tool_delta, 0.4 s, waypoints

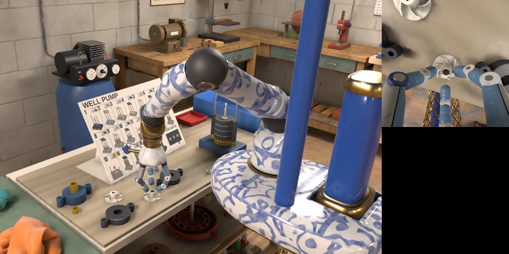R -95 679 1076, 0 100 1, 72 -1 69, 32, tips 0 -24 146, 21 12 147, -21 12 147. Base. Camera 737, 2 40 92, 100 -4 0

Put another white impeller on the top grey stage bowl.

R501501514500500500501t500500501i500500500m500500500 B500500500
